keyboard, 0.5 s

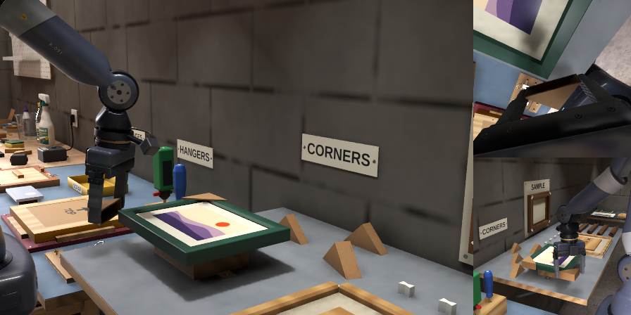R -241 274 924, -13 99 1, -19 -1 -98, 94. Base. Camera 1323, 0 19 98, 100 0 0

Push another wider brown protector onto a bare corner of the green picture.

> f3 w1 x3
